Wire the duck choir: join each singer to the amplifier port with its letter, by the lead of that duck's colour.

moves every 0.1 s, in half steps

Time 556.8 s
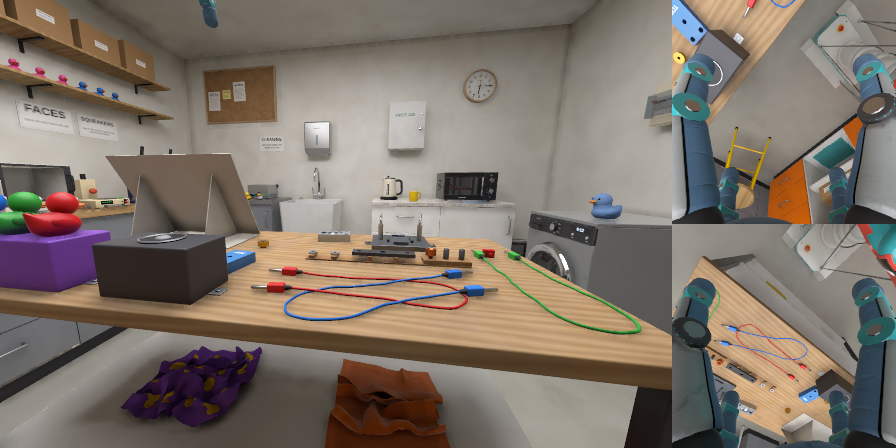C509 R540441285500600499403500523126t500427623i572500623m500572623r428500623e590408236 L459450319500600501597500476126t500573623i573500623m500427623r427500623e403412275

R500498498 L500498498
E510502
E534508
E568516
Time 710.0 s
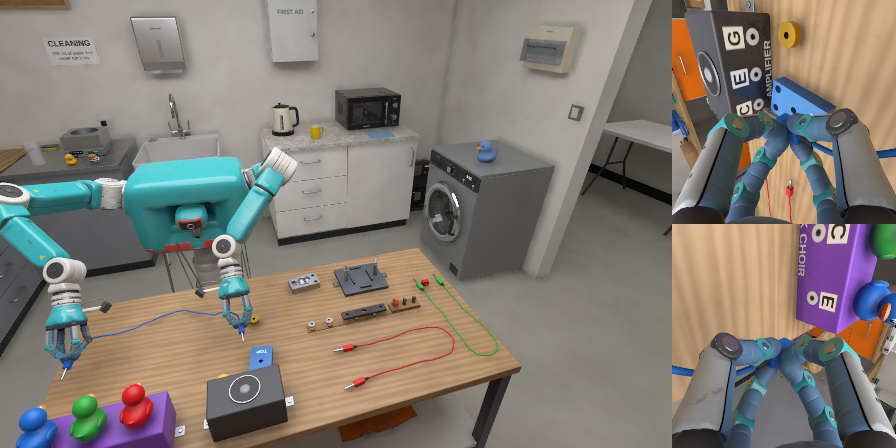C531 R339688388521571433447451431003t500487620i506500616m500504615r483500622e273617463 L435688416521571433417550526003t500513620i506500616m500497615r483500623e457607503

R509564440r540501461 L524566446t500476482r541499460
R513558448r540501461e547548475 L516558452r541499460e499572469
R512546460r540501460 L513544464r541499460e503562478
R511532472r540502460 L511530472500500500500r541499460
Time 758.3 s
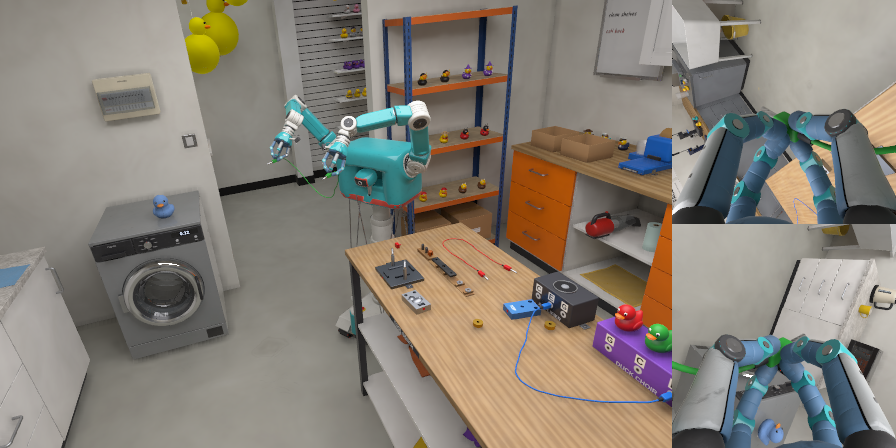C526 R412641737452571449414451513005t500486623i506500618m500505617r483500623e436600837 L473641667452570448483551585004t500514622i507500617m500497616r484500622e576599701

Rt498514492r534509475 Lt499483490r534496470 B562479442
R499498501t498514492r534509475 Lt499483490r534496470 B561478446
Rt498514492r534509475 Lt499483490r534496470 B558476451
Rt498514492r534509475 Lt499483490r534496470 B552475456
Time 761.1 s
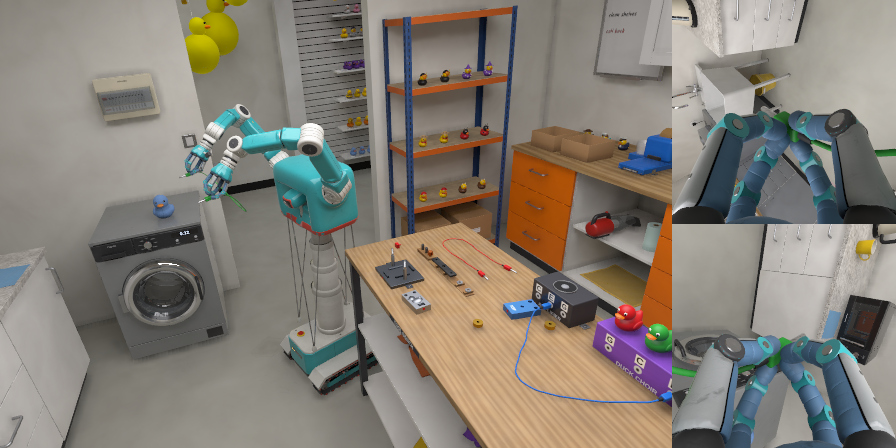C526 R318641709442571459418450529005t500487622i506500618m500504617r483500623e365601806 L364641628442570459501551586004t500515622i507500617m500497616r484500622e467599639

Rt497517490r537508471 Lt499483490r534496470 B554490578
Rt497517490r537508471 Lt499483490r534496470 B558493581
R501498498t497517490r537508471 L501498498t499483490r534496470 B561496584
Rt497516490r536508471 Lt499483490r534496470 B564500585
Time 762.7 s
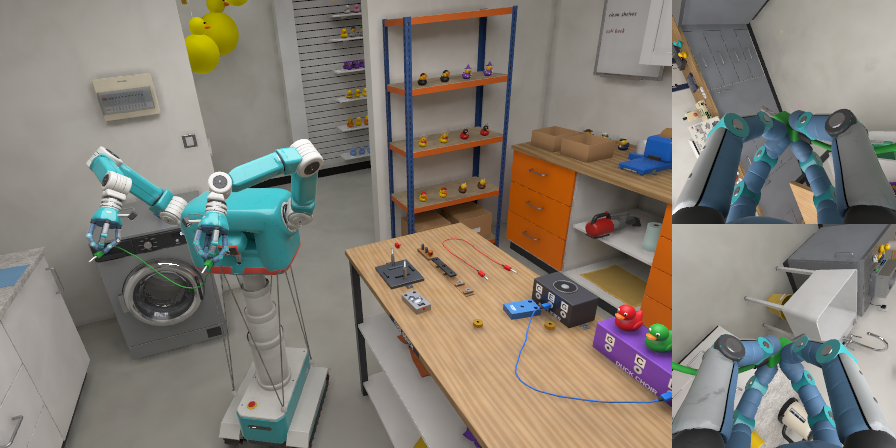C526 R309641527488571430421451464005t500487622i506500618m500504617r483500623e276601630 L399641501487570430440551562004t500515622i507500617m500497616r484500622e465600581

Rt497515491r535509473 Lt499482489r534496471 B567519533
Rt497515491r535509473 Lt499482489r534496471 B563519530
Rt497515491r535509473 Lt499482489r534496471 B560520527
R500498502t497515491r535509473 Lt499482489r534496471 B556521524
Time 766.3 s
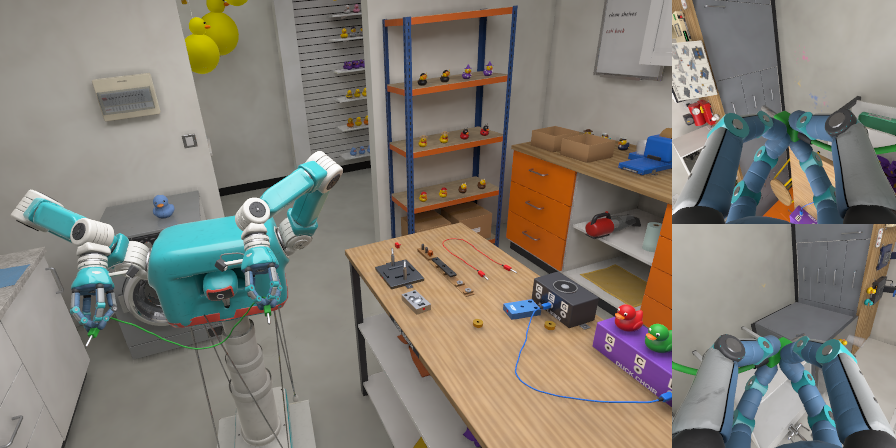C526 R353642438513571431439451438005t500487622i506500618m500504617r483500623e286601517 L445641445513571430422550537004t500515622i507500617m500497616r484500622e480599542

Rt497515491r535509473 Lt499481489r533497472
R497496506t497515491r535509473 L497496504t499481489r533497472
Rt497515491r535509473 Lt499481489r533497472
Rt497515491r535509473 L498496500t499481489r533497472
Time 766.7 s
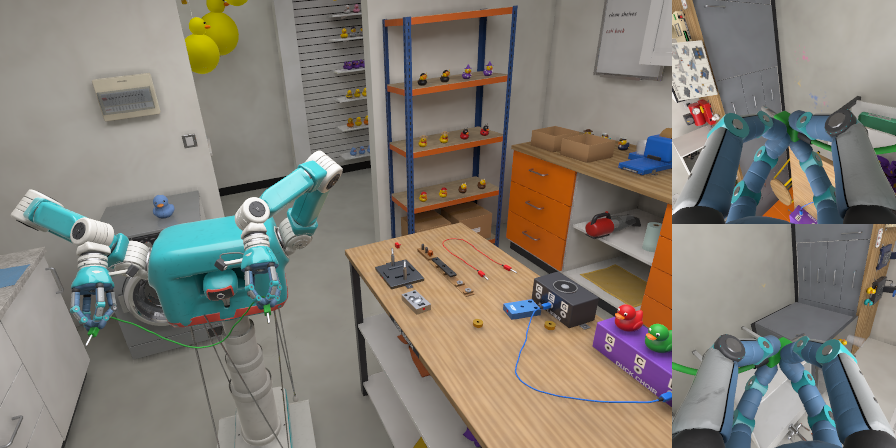C526 R352641438513571431439451438005t500487622i506500618m500504617r483500623e285601517 L445641446513571430422551537004t500515622i507500617m500497616r484500622e480599542

Rt497515491r535509473 Lt499481489r533497472
Rt497515491r535509473 Lt499481489r533497472
Rt497515491r535509473 Lt499481489r533497472
Rt497515491r535509473 L500498502t499481489r533497472
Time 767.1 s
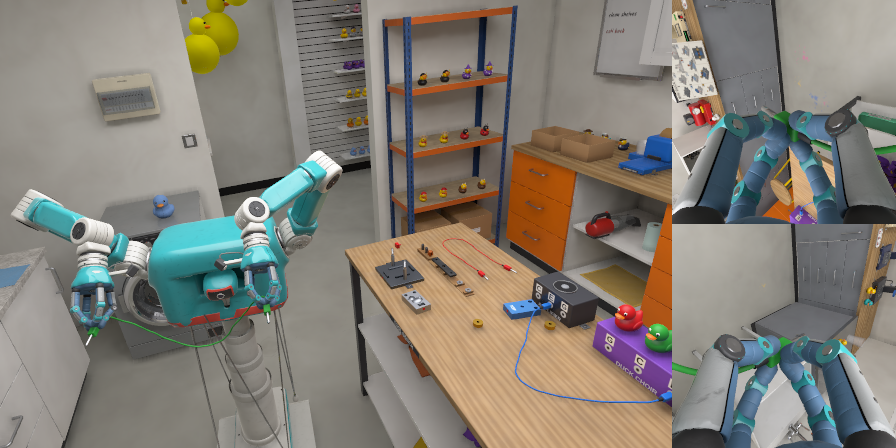C526 R352641438513571430439451438005t500487622i506500618m500504617r483500623e285601517 L445641446513571430422551537004t500515622i507500617m500497616r484500622e479599542

Rt497515491r535509473 Lt499481489r533497472
Rt497515491r535509473 Lt499481489r533497472
Rt497515491r535509473 Lt499481489r533497472
Rt497515491r535509473 Lt499481489r533497472
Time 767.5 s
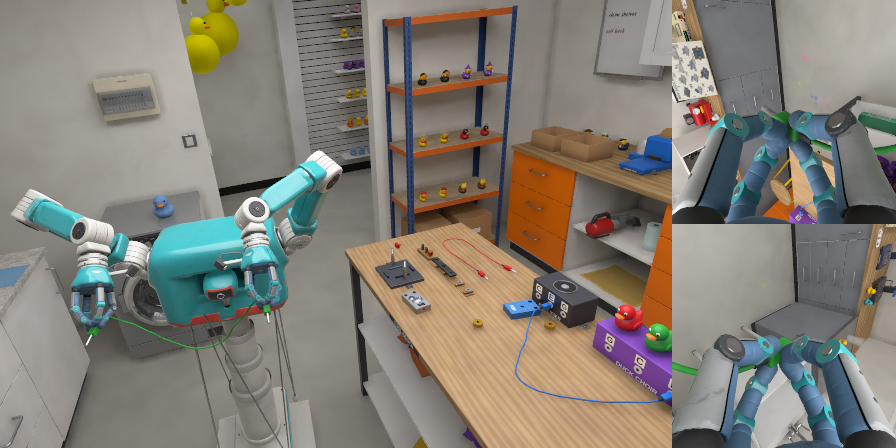C526 R352641438513571430439451438005t500487622i506500618m500504617r483500623e285601517 L445641446513571430422551537004t500515622i507500617m500497616r484500622e479599542

Rt497515491r535509473 Lt499481489r533497472
Rt497515491r535509473 Lt499481489r533497472 B502500502
Rt497515491r535509473 Lt499481489r533497472 B507500508
Rt497515491r535509473 Lt499481489r533497472 B514500517
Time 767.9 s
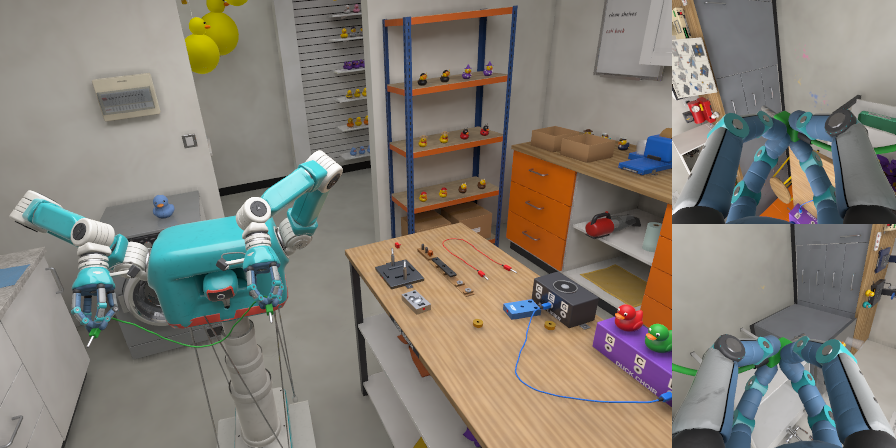C526 R355641436515571431440450437005t500487622i506500618m500504617r483500623e286601515 L447641445514570430421551535004t500515622i507500617m500497616r484500622e480599542

Rt497515491r535509473 Lt499481488r533497472 B521501526
R503500496t497515491r535509473 L502500498t499481488r533497472 B528502533
Rt497515491r535509473 L504500499t499481488r533497472 B535503538
R503498497t497515491r535509473 Lt499481489r533497472 B541503543
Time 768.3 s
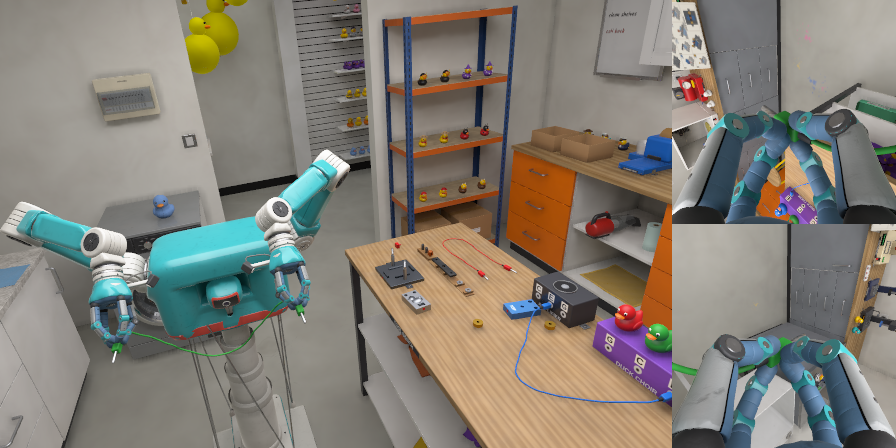C526 R376641421523571433449450430005t500487622i506500618m500504617r483500623e296601492 L466641442523570433417551525004t500515622i507500617m500497616r484500622e485599542

Rt497515491r535509474 Lt499481489r533497472 B547505549
R503498499t497515491r535509474 Lt499481489r533497472 B551506555
Rt497515491r535509474 Lt499481489r533497472 B556507559
Rt497515491r535509474 Lt499481488r533497472 B559509560
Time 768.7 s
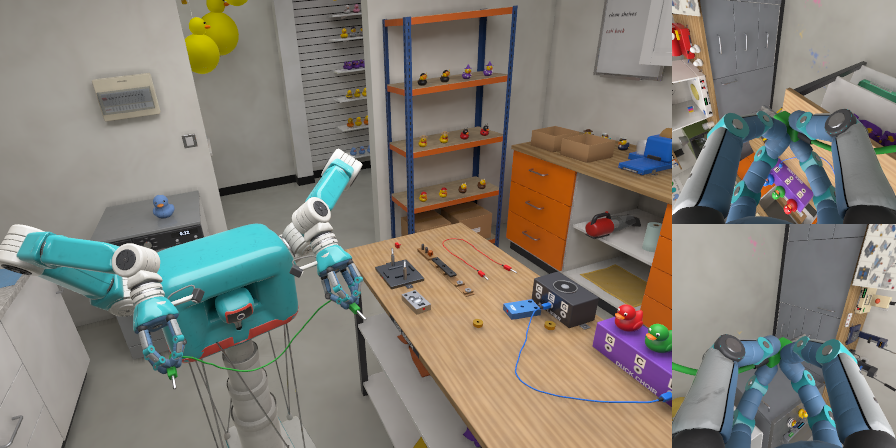C526 R413641400537571440465450421005t500487622i506500618m500504617r483500623e319601455 L497641440537570439414551507004t500515622i507500617m500497616r484500622e494599542

Rt497515491r535509474 L502498501t499481488r533497472 B562510560
Rt497515491r535509474 Lt499481488r533497472 B563512561
Rt497515491r535509474 Lt499481489r533497472 B564514561
Rt497515491r535509474 Lt499481489r533497472 B564515560
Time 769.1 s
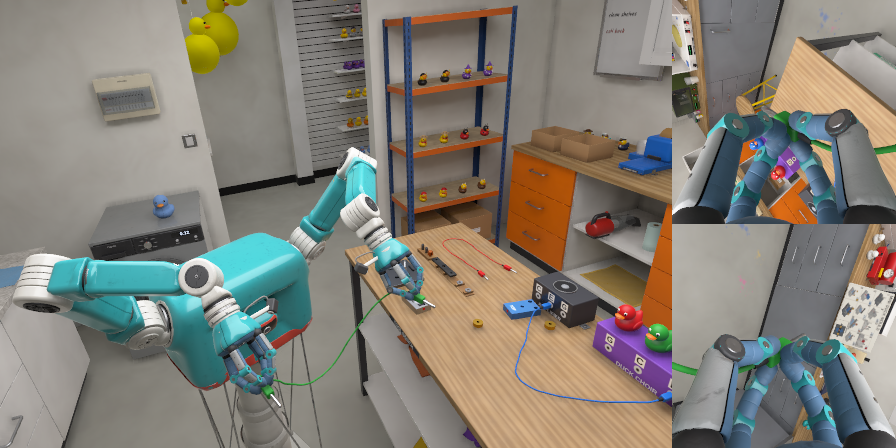C526 R461641386550571450485451414005t500487622i506500618m500504617r483500623e356601417 L532641444550570450415551486004t500515622i507500617m500497616r484500622e505600544

R501498501t497515491r535509474 Lt499481489r533497472 B564517558
Rt497515491r535509474 Lt499481488r533497472 B563518555
Rt497515491r535509474 Lt499481488r533497472 B561520551
Rt497515491r535509474 Lt499481488r533497472 B558521546
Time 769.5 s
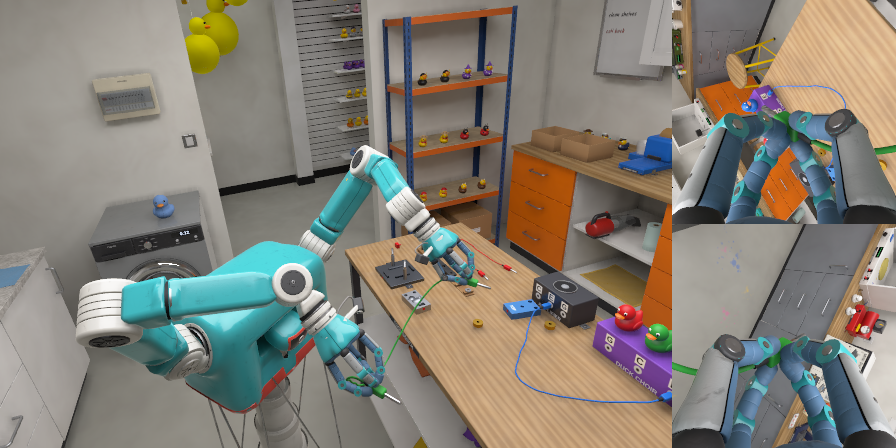C526 R507641382560571463504451413005t500487622i506500618m500504617r483500623e398601389 L564641456560570462420551467004t500515622i507500617m500497616r484500622e515600546

Rt497515491r535509474 Lt499481488r533497472 B553522540
Rt497515491r535509474 Lt499481489r533497473 B548523534
Rt497515491r535509474 L498496501t499481489r533497472 B542524526
R496496502t497515491r535509474 Lt499481489r533497473 B535525517
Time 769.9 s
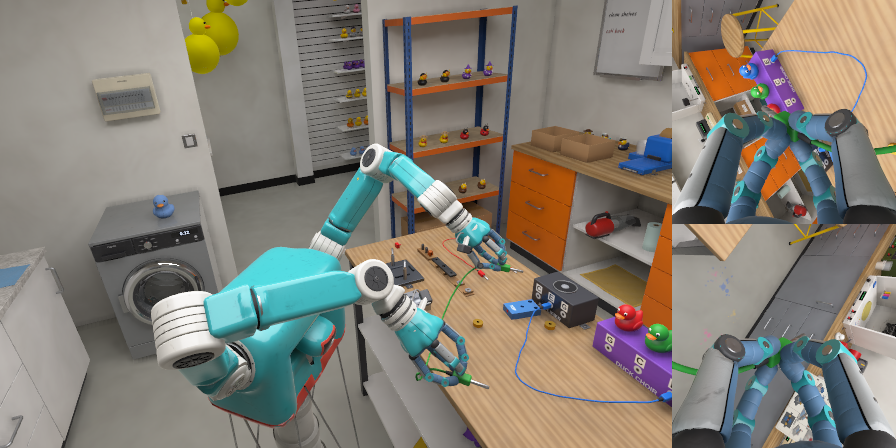C526 R540642386565571473518451415005t500487622i506500618m500504617r483500623e434600374 L585641467565571472426550455004t500515622i507500617m500497616r484500622e522600549

Rt497515491r535509474 Lt499481488r533497472 B528526509
Rt497515491r535509474 L492494501t499481488r533497472 B520527500
Rt497515491r535509474 L492494501t499481489r533497473 B512528491
R492494501t497515491r535509474 Lt499481489r533497473 B505529484
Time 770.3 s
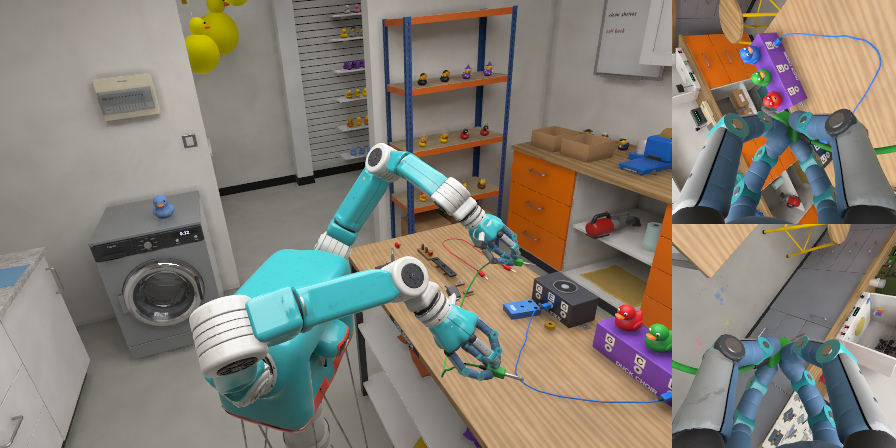C526 R552641387566571476522451416005t500487622i506500618m500504617r483500623e450601370 L592641471566571475429550452004t500515622i507500617m500497616r484500622e526599550

Rt497515491r535509474 Lt499481489r533497473 B502529489
Rt497515491r535509474 Lt499481488m500517486r533497472 B502528513
R501500504t497515491r535509474 Lt499481488r533497472 B505528534
R507500506t497515491r535509474 L507500506t499481488r533497472 B507529542
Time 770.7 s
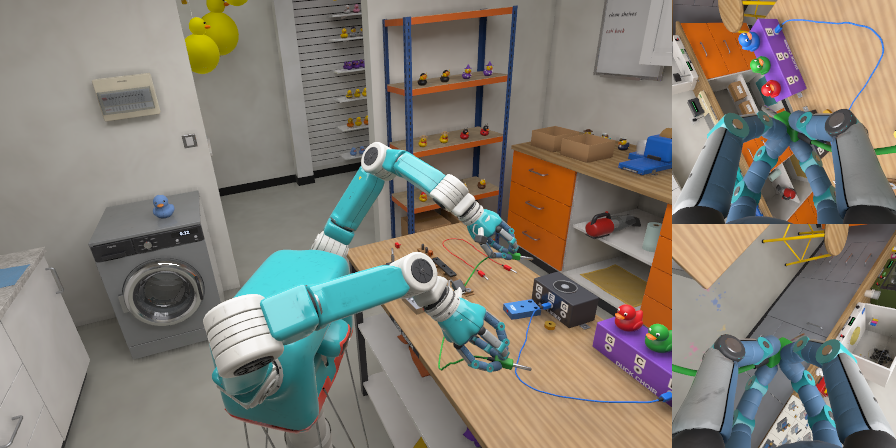C526 R560641394568571481528450418005t500487622i506500618m500504617r483500623e457601369 L594641480568570480432551446003t500515622i507500617m500498616r484500622e524599553

Rt497515491r535509474 L503500503t499481489m500516487r533497473 B509530544
Rt497515491r535509474 Lt499480487i479500484m500518485r534498470 B511532547
Rt497515491r535509474 Lt499481489i481500486m500516487r533497473 B512534550
R503498504t497515491r535509474 L503500504t499478486i478500482m500519483r536498468 B512535554
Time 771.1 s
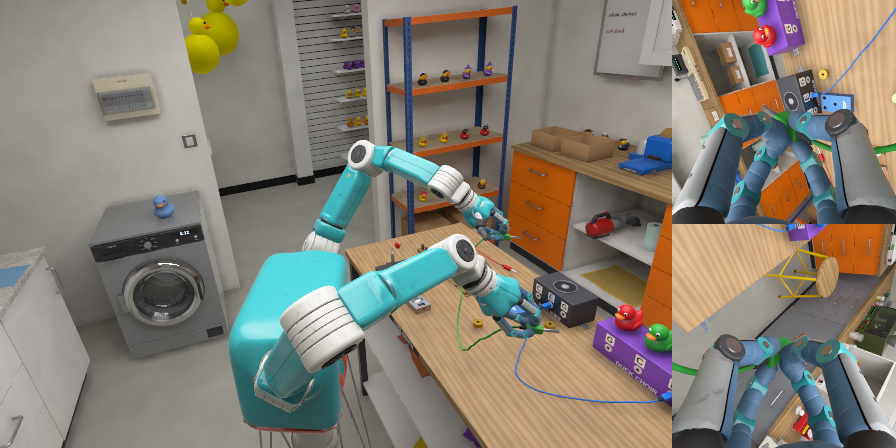C526 R581641415571571495544451425005t500487622i506500618m500504617r483500623e484601370 L597641506571570494444551434003t500515622i507500617m500498616r484500622e514600563

Rt497515491r535509474 Lt499480487i479500484m500518485r534498470 B511537556
Rt497515491r535509474 L498496500t499479487r535498470 B511539553
Rt497515491r535509474 Lt499481489i481500486m500516487r533497473 B511542547
Rt497515491r535509474 Lt499480487i479500484m500518485r534498470 B510544541
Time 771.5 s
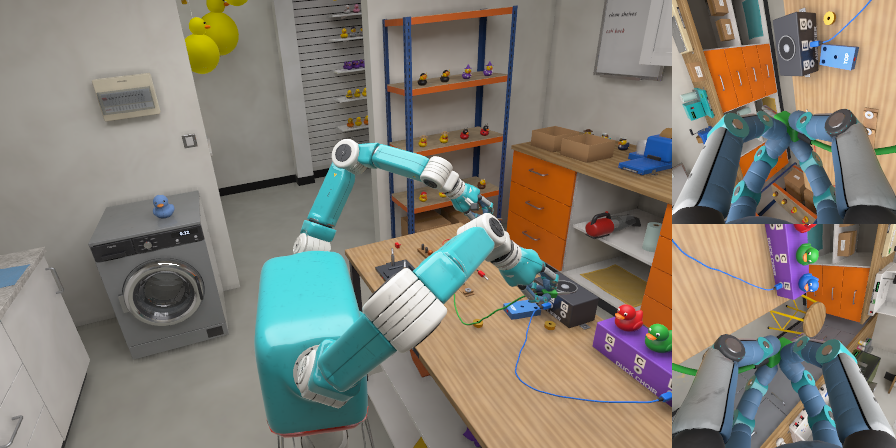C526 R599641441570571510559451436005t500487622i506500618m500504617r483500623e514600376 L595641533570570510460551424003t500515622i507500617m500498616r484500622e502600572

Rt497515491r535509474 Lt499480487r534498470 B507546534
Rt497515491r535509474 Lt499477484i476500480m500521480r537498465 B505548522
Rt497515491r535509474 L498496498t499481488i480500485m500517486r534498472 B503550508
Rt497515491r535509474 Lt499482489i481500486m500516487r533498473 B500551495
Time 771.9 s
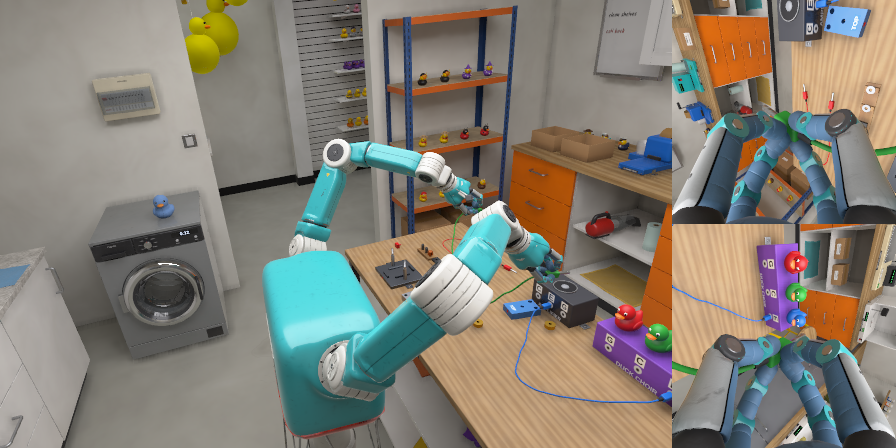C526 R607642456568571518566451443005t500487622i506500618m500504617r483500623e532600383 L593641548569571517469550420003t500515622i507500617m500498616r484500622e494600575

R497498497t497515491r535509474 L499498498t499482489r533498473
Rt497515491r535509474 Lt499478486i477500482m500519483r536498468
Rt497515491r535509474 L493494494t499479486i478500482r536498468
Rt497515491r535509474 Lt499480487i479500484m500518484r535498470
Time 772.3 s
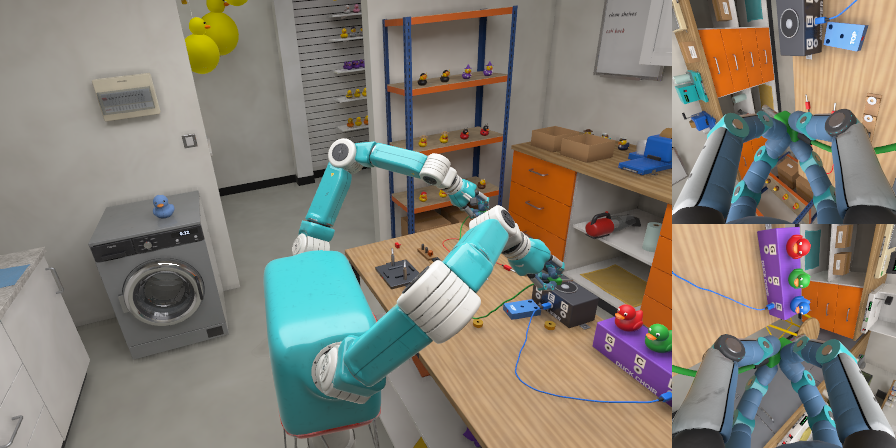C526 R605641449569571515563451440004t500487622i506500618m500504617r483500623e527601381 L595641541570570514465551421003t500515622i507500617m500498616r484500622e499600574

Rt497515491r535509474 Lt499482489i481500486m500516487r533498473
Rt497515491r535509474 Lt499482489r533498473
Rt497515491r535509474 Lt499482489r533498473
Rt497515491r535509474 Lt499482489r533498473
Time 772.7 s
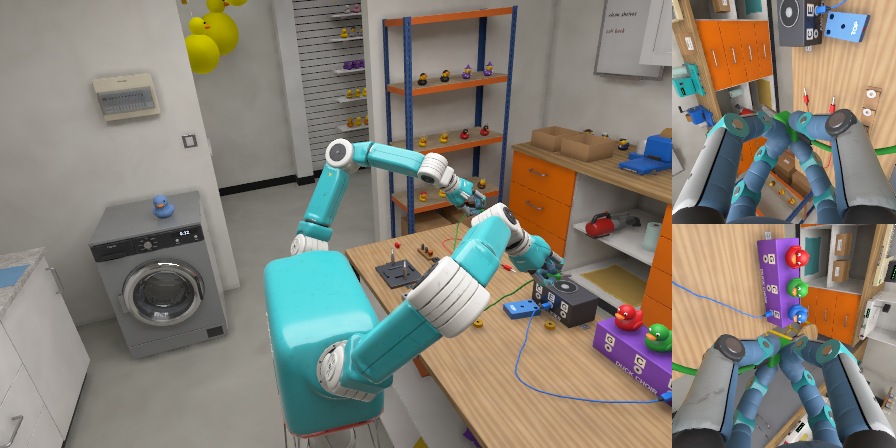C526 R606642453569571516565451442005t500487622i506500618m500504617r483500623e531601382 L595641545569571516467551420003t500515622i507500617m500498616r484500622e496600575

Rt497515491r535509474 Lt499482489r533498473
R498496500t497515491r535509474 Lt499482489r533498473
Rt497515491r535509474 Lt499482489r533498473 B500500503
R498496502t497515491r535509474 L496496501t499482489r533498473
